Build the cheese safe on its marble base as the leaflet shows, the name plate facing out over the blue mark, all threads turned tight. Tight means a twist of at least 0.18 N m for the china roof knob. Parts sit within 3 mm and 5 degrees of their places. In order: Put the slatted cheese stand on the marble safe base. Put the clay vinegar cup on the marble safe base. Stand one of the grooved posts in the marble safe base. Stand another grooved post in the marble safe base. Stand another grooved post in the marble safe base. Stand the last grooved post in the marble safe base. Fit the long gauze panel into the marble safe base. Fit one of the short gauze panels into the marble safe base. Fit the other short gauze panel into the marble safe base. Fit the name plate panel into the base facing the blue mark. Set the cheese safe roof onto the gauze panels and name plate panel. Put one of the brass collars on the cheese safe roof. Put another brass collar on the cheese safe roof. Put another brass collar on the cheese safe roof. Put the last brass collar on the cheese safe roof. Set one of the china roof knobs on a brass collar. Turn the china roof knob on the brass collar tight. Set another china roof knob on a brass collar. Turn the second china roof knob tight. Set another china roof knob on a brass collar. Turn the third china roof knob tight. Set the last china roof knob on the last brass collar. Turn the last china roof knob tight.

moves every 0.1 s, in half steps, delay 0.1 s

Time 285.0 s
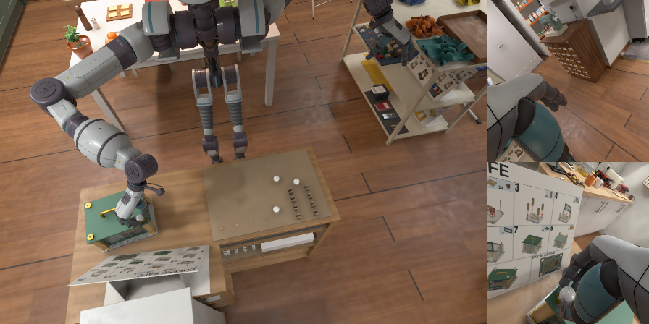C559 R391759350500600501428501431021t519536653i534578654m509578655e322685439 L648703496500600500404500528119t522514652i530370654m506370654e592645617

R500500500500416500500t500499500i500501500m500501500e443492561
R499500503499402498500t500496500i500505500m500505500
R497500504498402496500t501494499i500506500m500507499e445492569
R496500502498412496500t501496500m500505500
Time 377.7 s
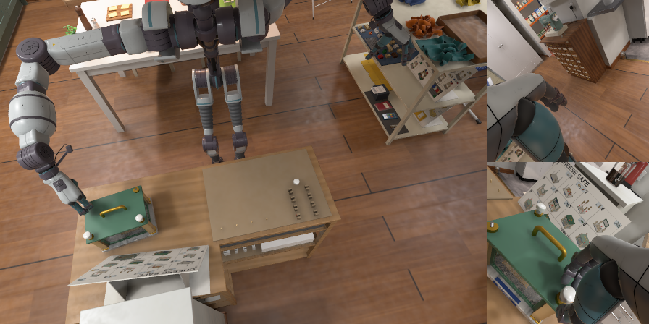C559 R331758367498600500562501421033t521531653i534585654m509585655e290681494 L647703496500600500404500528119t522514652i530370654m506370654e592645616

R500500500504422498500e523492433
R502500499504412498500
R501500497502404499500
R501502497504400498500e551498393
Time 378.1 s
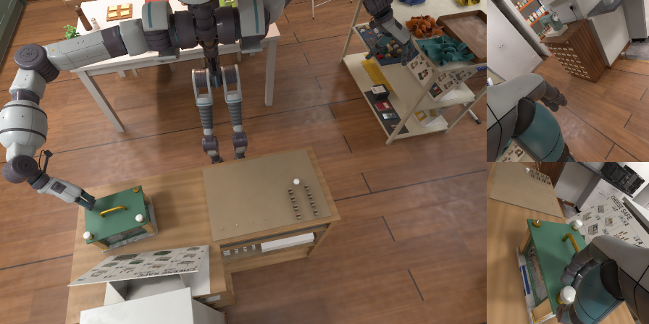C559 R331758367499600499594501467033t521532653i534585654m509585655e294680481 L647703496500600500404500528119t522514652i530370654m506370654e592645617

R503500496504398500500
R503498496504412500500
R504498498504452500500
R501500502504486503500
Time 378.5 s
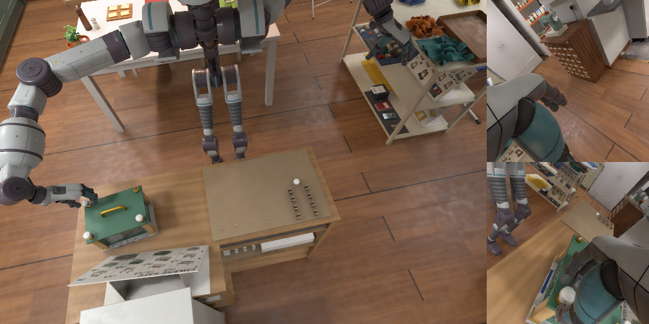C559 R332759367501600498593500537033t521532653i534585654m509585655e304681461 L648703495500600500404500528119t522514652i530370654m506370654e592645616

hold
hold
hold
hold
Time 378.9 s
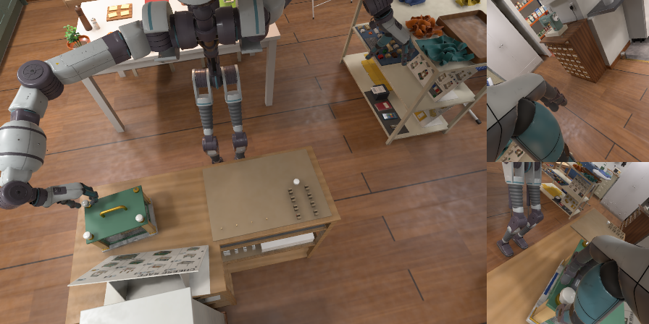C559 R331758367500600499591500542033t521532653i534585654m509585655e305681459 L647703496500600500404500528119t522514652i530370654m506370654e592645616

R501502497
hold
hold
hold
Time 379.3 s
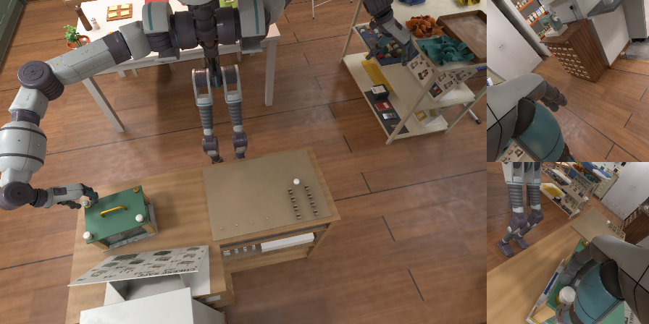C559 R332759367500600500591500542033t521532653i534585654m509585655e306681458 L648703496500600500404500528119t522514652i530370654m506370654e592645616

Rt500503500i500498500m500497500
R501500497499502498500t500505500i500496500m500495500
R501502497t500505500i500496500m500495500
R500502500500504500500t500504500i500496500m500495500
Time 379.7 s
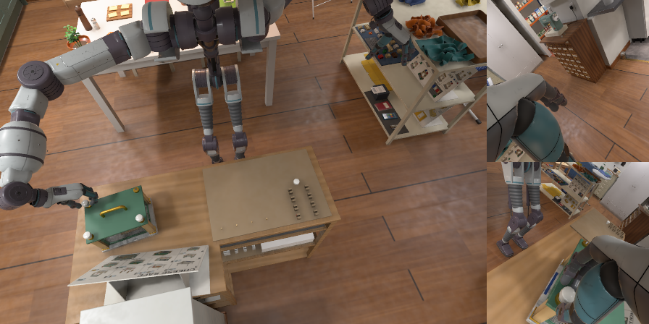C559 R332759367500600500591500542028t521534653i534583654m509583655e305681459 L648703496500600500404500528119t522514652i530370654m506370654e592645616

R500500500500506500500t500501500i500496500m500495500
R500500500500510500500t500499500i500496500m500495500
R500500500500524500500i500496500m500499500e488494517
R500500500500544500500t500503499i499500500m500498499
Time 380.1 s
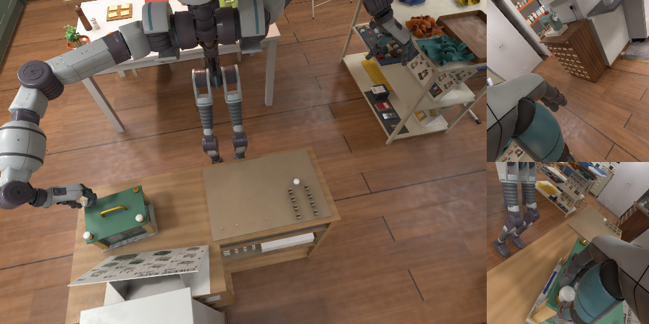C559 R332759366500600500593500537022t521536653i534578654m509578655e305681460 L648703496500600500404500528119t522514652i530370654m506370654e592645616

R498500501500572500500t501510498i499499499m499497498
R497502504500594500500t502514496i499496498m499494497
R498500505497600499500t503515496i499494498m499494497e449498602
R500498504497596499500m500494498
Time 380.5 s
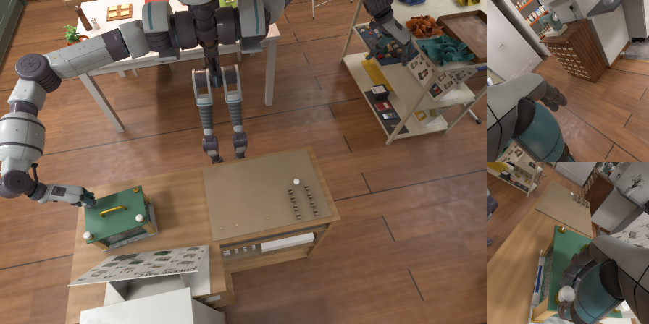C559 R332759366499600501599501490019t520537653i534578654m509576654e298681472 L647703495500600500404500528119t522514652i530370654m506370654e592645616

R502498504497586499500
R502498504497576499500
R502498504497570499500
R502500504497566499500
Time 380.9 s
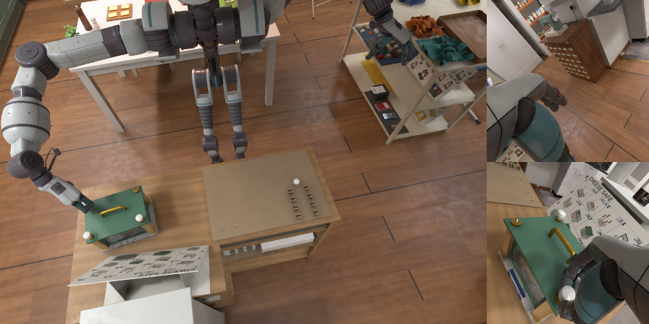C559 R331759366499600502574502433018t520538653i533578654m509575654e291681489 L647703496500600500404500528119t522514652i530370654m506370654e592645617

R504498505496564502500
R504498503498562501500
R504498503498560501500
R505498502498560501500
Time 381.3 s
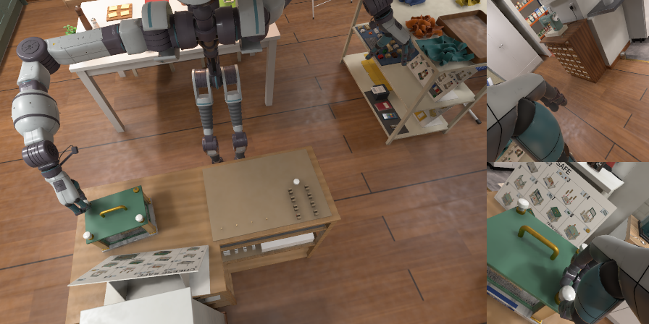C559 R331759367499600502535502406018t520538652i533578654m509576654e289682497 L647703496500600500404500528119t522514652i530370654m506370654e592645617

R505498502498564501500
R505498502499564503500
R504498500499568503500e505490473
R506498499501576502500
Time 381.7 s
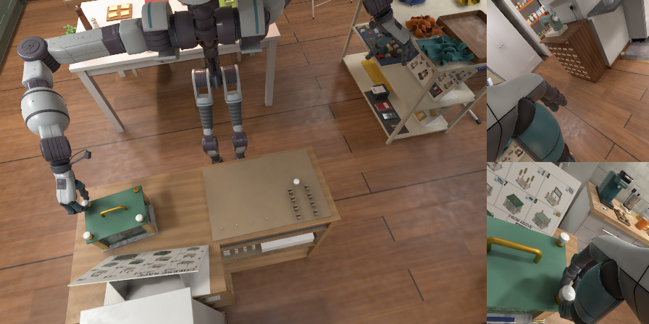C559 R331759367500600501490501401018t520538652i533578654m509576654e289682497 L647703496500600500404500528119t522514652i530370654m506370654e592645616

R505498497501582502500t505512497i499493498
R505498497501590502500
R504498498501602502500e534484406
R505498496502608504500
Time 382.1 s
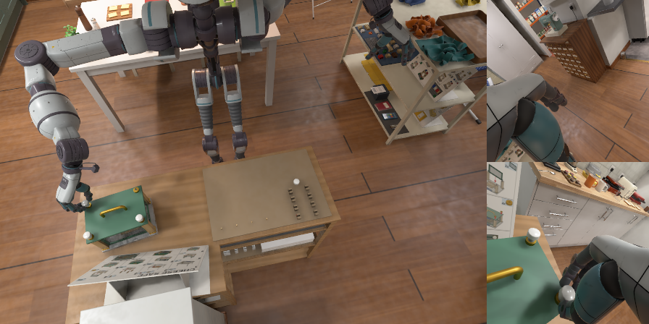C559 R332759367501600501436502424018t520538653i534578654m509576654e292680487 L647703496500600500404500528119t522514652i530370654m506370654e592645616

R505498496503610505500
R504498494503610505500e560488389
R502498495504610503500
R502498495504610503500
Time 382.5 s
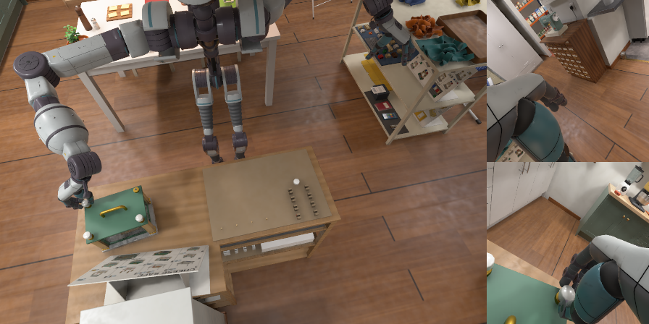C559 R332759367502600500400502493018t520538653i534578654m509575654e301678466 L648703496500600500404500528119t522514652i530370654m506370654e592645616

R500498496504610503500e554512423
R500498496504578503500
R500498496503534501500
hold
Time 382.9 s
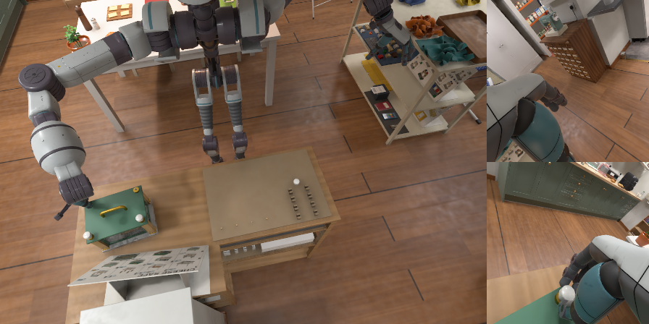C559 R332759367501600500420501561018t520538653i534578654m509575654e311679451 L648703496500600500404500528119t522514652i530370654m506370654e592645616

hold
Rt504511498
R499498498501496502500t502505499i500497499m500498499
R499498498500488500500t499500500i500501500m500501500
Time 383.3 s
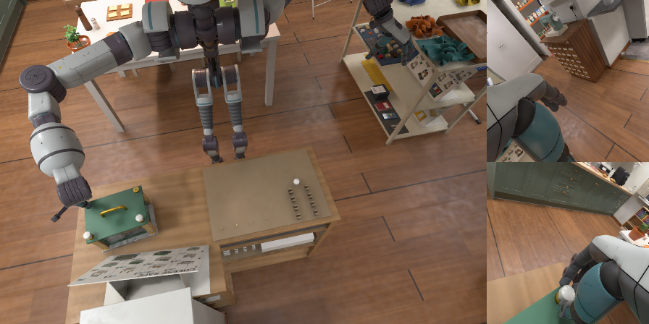C559 R332759367501600501422500563018t520538653i534578654m509575654e311679450 L647703496500600500404500528119t522514652i530370654m506370654e592645617

R500498500500476500500t500499500
R500498500500446500500e477488531
R498498501500414500500t500499500i499500500m500501500
R500498500499400498500t500498500i500502500m500502500
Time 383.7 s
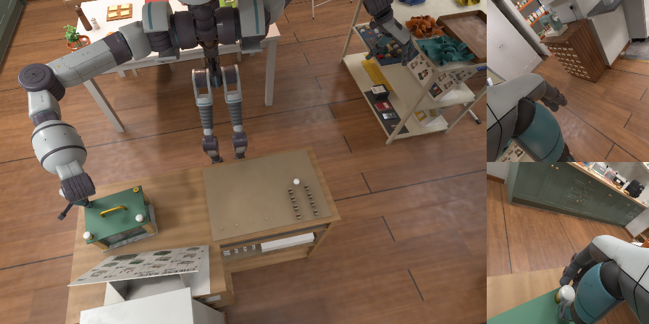C559 R332759367501600501411500545021t520537653i534580654m509577654e309678453 L648703496500600500404500528119t522514652i530370654m506370654e592645617

R499500503497398499500t500495500i500505500m500506500e449494583
R499500503497398499500t501495500i500505500m500508500
R499500503499398498500i500503500
R499502503499398498500m500502500
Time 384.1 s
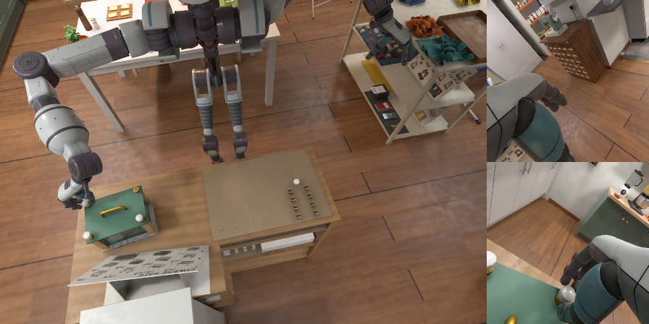C559 R332759367500600502404500473030t520533653i534584654m509583654e299677469 L648703496500600500404500528119t522514652i530370654m506370654e592645617

R498500501496398497500i500499500
R496498502496404495500
R496500502497410495500
R498500501498420496500
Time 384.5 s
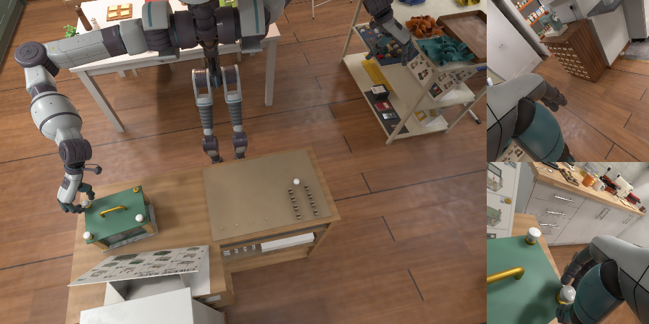C559 R332759367498600502447501415033t521531653i533584654m509585654e291680489 L647703496500600500404500528119t522514652i530370654m506370654e592645617

R497500499498428496500
R497500499500432496500
R496500500500436496500
R497500499500440496500
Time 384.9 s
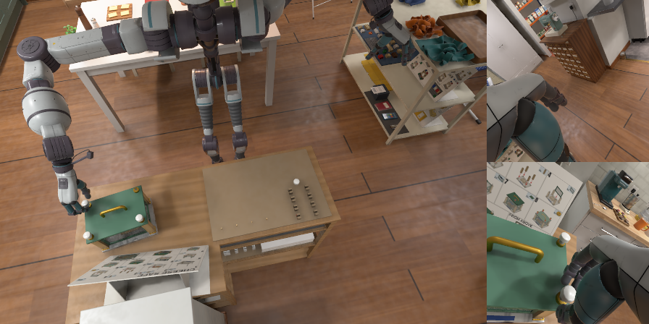C559 R332759368498600502501502400033t521531653i533584654m509585654e289682497 L648703496500600500404500528119t522514652i530370654m506370654e592645617

R497500499500440496500
R499500498500440496500
R498500496500440496500e504494476
R499500498501440497500
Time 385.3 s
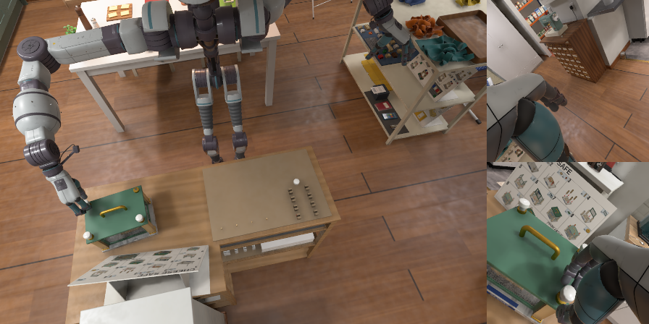C559 R332759367498600501545501411033t521531653i533584654m509585654e289682497 L647703496500600500404500528119t522514652i530370654m506370654e592645617

R498498496501438497500
R499500498501430497500
R501500497504422498500e525490428
R501498497504414498500
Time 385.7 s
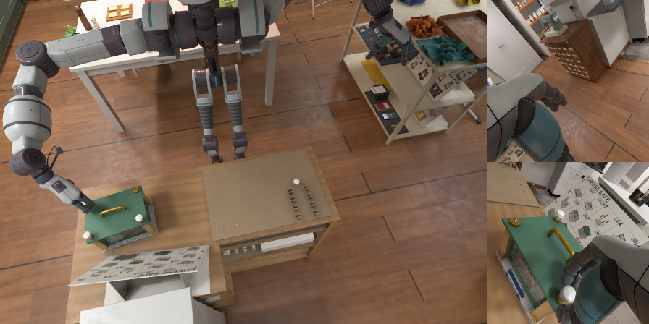C559 R331759367499600499581501441033t521531653i533584654m509585654e291681488 L648703496500600500404500528119t522514652i530370654m506370654e592645616

R503498496504404498500
R504502498504398500500e552498392
R503500496504398500500
R503496496504418500500
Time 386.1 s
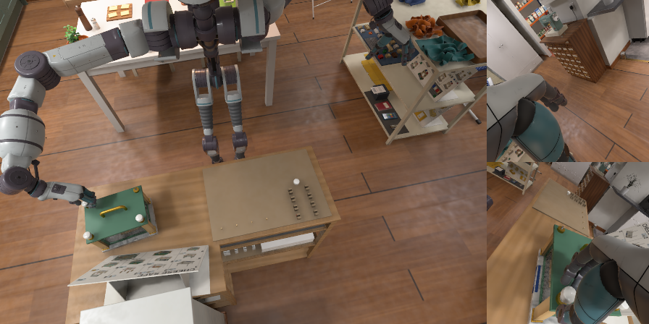C559 R331759367500600498600501506033t521531653i533584654m509585654e299680470 L647703496500600500404500528119t522514652i530370654m506370654e592645616

R504498498504456500500
hold
hold
hold
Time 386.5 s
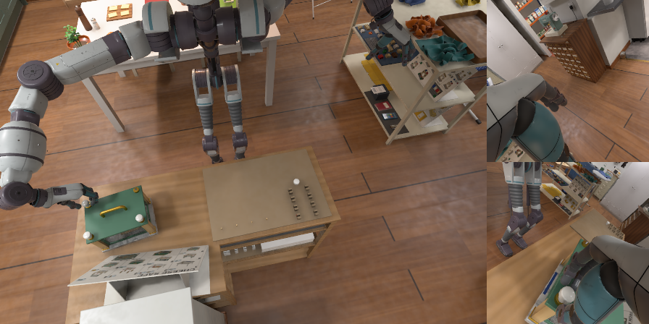C559 R332759367501600499590500543033t521531653i533584654m509585654e305681459 L648703495500600500404500528119t522514652i530370654m506370654e592645616

R500500500
Rt500501500i500499500m500499500
Rt500504500i500496500m500495500
R500500500500502500500i500496500
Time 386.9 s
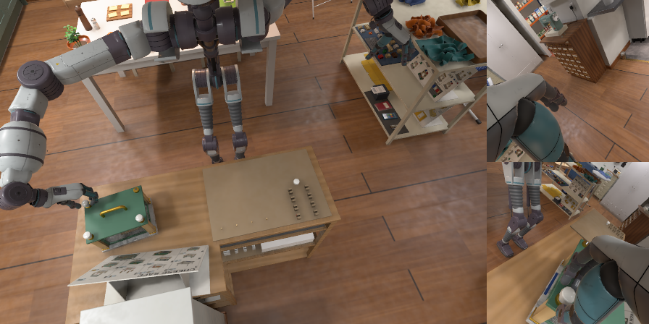C559 R332759367500600500591500542032t521531653i533584654m509585654e306681458 L648703496500600500404500528119t522514652i530370654m506370654e592645616

R499502498t500504500i500496500m500495500
R499502498500502500500t500503500i500496500m500495500
R500500500500506500500t500503500i500496500m500495500
R500500500500510500500t500499500i500495500m500495500e495492504
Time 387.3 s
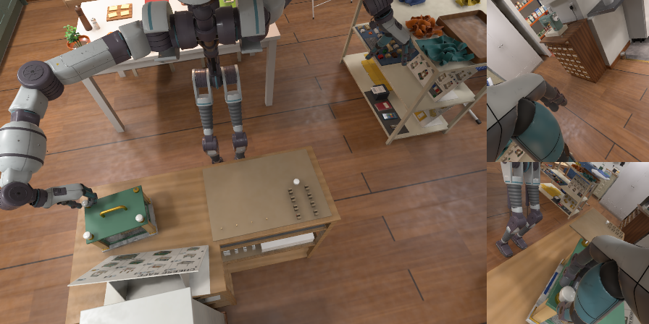C559 R332759367500600500591500541022t521536653i533579655m509579655e306681458 L647703496500600500404500528119t522514652i530370654m506370654e592645617

R500500500500522500500t500503499i500499499m500499499
R500500500500540500500t501509498i499497499m500497498
R498500501500568500500t502515496i499496498m500495497
R497500504498592501500
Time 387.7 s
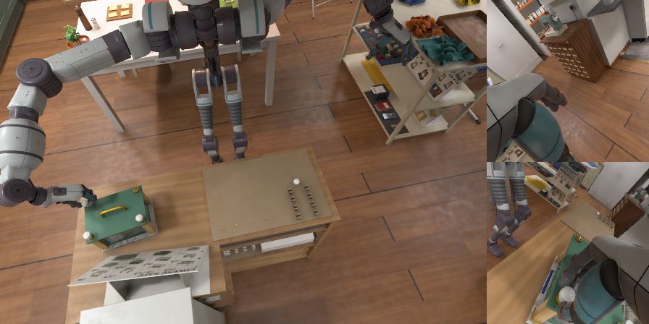C559 R332759367500600501597500525020t521536653i534577654m509577654e303680462 L648703496500600500404500528119t522514652i530370654m506370654e592645616

R497500504498600501500i499494499m500494498e449498602
R500498504497596499500i499494498
R502498504497586499500t502512497i499493498
R502500504496576500500
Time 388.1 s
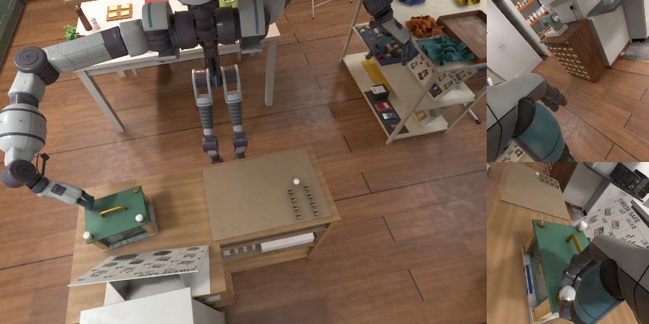C559 R331759367498600502591502458018t521538652i534577654m509577654e294680481 L647703496500600500404500528119t522514652i530370654m506370654e592645617

R500500504496570500500
R500500504497566499500
R500500504498562501500
R502500504498560501500
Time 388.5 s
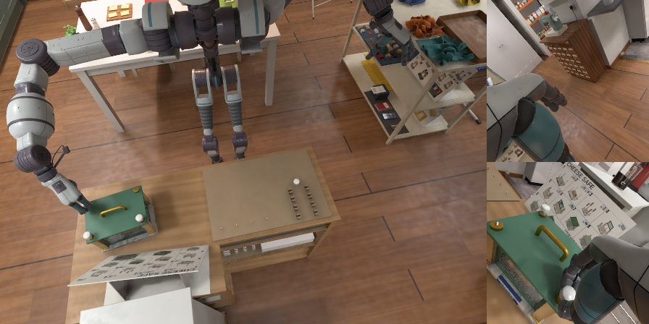C559 R331759367499600501557502418018t521538652i534577654m509577654e290681494 L648703496500600500404500528119t522514652i530370654m506370654e592645616

R502500504498560501500
R502500504498562501500
R502500504498562501500
R502498504501562502500
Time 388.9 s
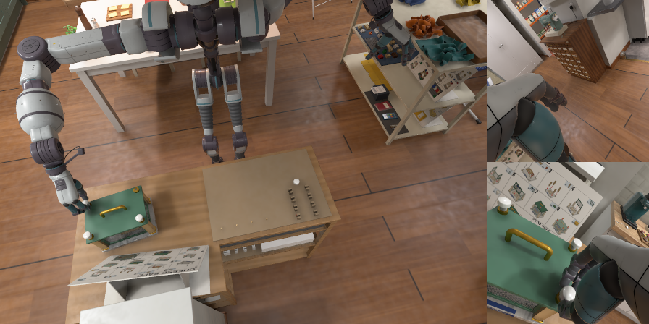C559 R332759367500600501516501401018t521538652i534577654m509577654e289682498 L647703496500600500404500528119t522514652i530370654m506370654e592645616

R504498503501568502500e504490476
R503498501499576503500
R503498501499580503500
R503500501502590504500
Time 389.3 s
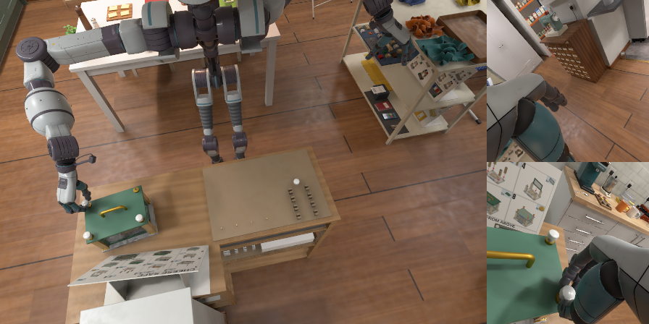C559 R332759367501600501467501406018t521539652i534578654m509577655e289681494 L647703496500600500404500528119t522514652i530370654m506370654e592645617

R503500501502602504500e533478404
R504498500502606504500
R502498499504606503500
R502498499504608503500
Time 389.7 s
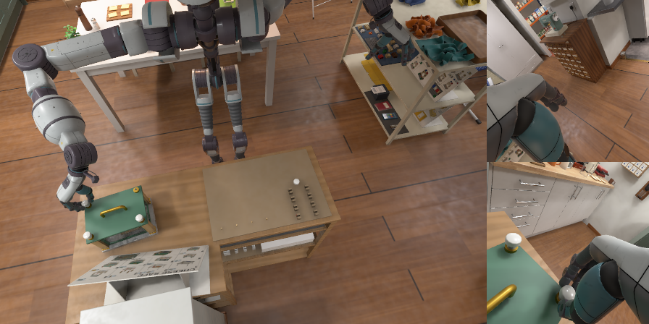C559 R332759367501600500413501450018t522539652i534578654m509577655e295678477 L647703496500600500404500528119t522514652i530370654m506370654e592645616

R502498499504608503500e557494401
R502498499504606503500
R502498499504602503500
R502498499505568502500t504512497m499492497e537504449
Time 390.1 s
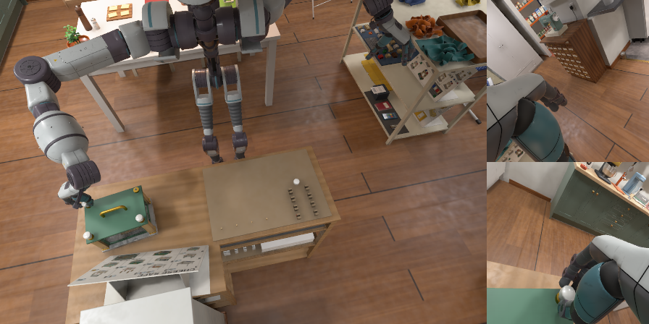C559 R332759367502600499403502526018t521538653i534577654m509577655e306677458 L648703496500600500404500528119t522514652i530370654m506370654e592645616

R503498501505528502500
hold
hold
R501498502t504509498i499495499m500494498
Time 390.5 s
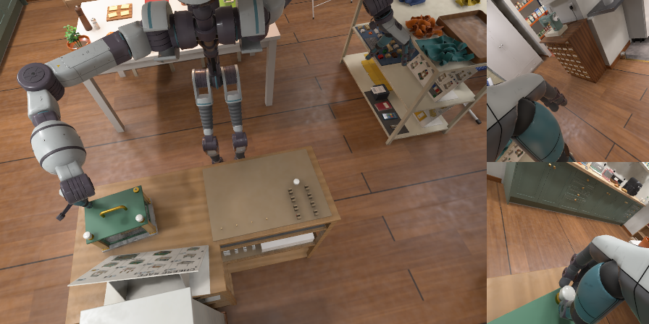C559 R332759367501600501416500554018t520538653i534577654m509577655e310678452 L647703495500600500404500528119t522514652i530370654m506370654e592645616

R500498500500496500500t501504499i499498499m500498499
R500498500500488500500t499500500i500501500m500501500
R501498502500476500500t500499500
R501498502500448500500t500499500i500501500m500501500
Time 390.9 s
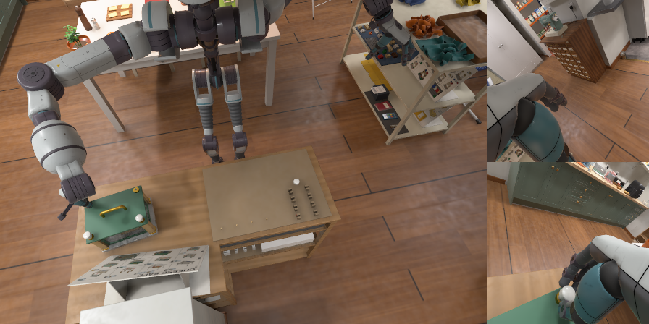C559 R332759367501600501413500550020t520538653i534578654m509578655e310678452 L648703496500600500404500528119t522514652i530370654m506370654e592645616

R501500502499418498500t500499500m500501500
R499500503499404498500t500497500i500502500m500503500e453494572
R499498503499402498500t500495500i500505500m500507500
R501500502499402498500t501495500i499505500
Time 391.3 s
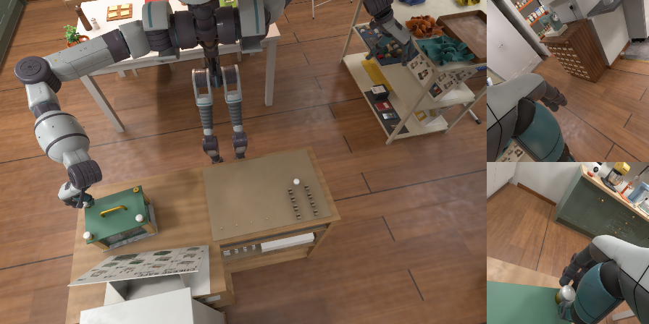C559 R332759367500600502400500500023t520536653i534580655m509579655e303677462 L648703496500600500404500528119t522514652i530370654m506370654e592645616

R498500501497400499500m500503500e453508596
R499500503496400497500
R499498503498402496500
R497502504498408496500
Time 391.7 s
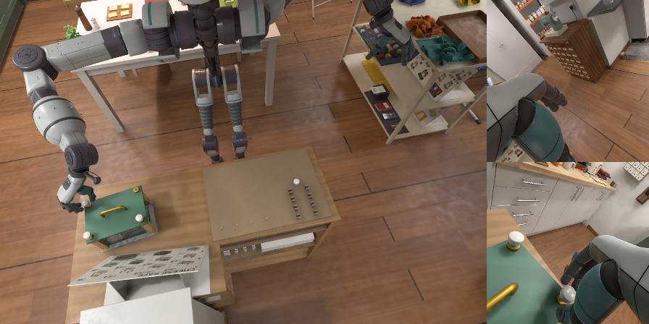C559 R332759367499600503426501433033t521531653i533585655m509585655e294678481 L648703496500600500404500528119t522514652i530370654m506370654e592645617

R496500500497414495500
R496500500497422495500
R497498499498430496500
R499500498498434496500
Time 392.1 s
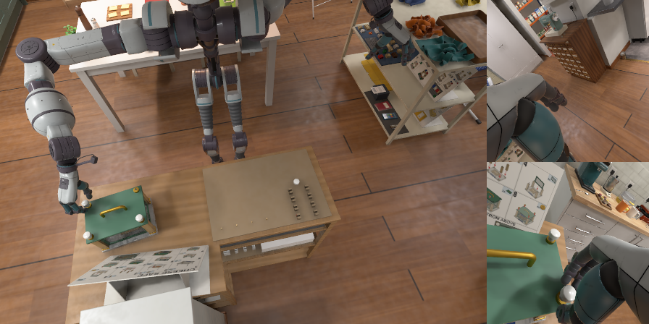C559 R332759367498600502480502402033t521531653i533585655m509585655e289681495 L647703496500600500404500528119t522514652i530370654m506370654e592645617

R497500499498438496500
R497500499498440496500
R497498499500440496500
R499500498500440496500
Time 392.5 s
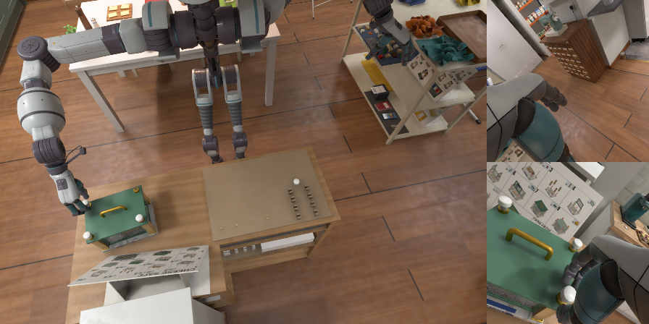C559 R332759367498600501527501404033t521531653i533585655m509585655e289682498 L648703496500600500404500528119t522514652i530370654m506370654e592645617

R499500498501438497500e506492471
R498500496501438497500
R498496496501444497500
R502500499501464497500
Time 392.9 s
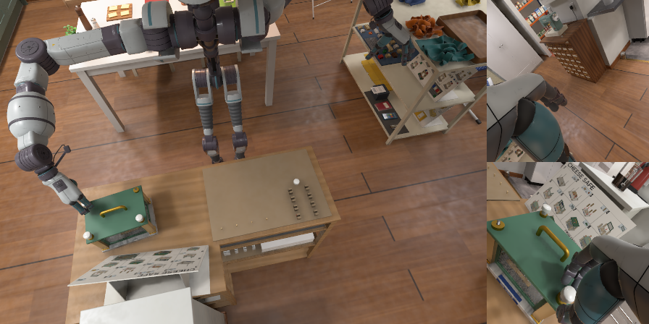C559 R331759367498600500566501425033t521531653i533585655m509585655e290681492 L647703496500600500404500528119t522514652i530370654m506370654e592645616

hold
R500500500
hold
hold
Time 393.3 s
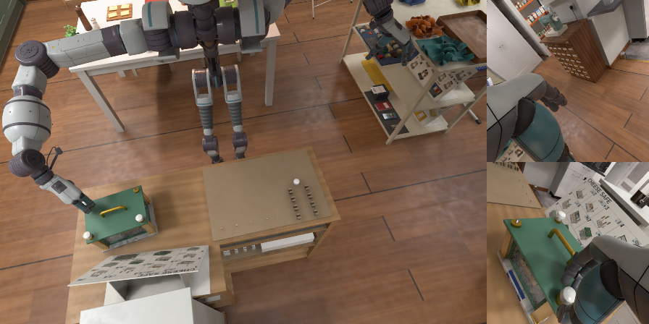C559 R332759367499600500578500437033t521531653i533585655m509585655e291680489 L647703496500600500404500528119t522514652i530370654m506370654e592645616

hold
hold
R498500501
hold
hold
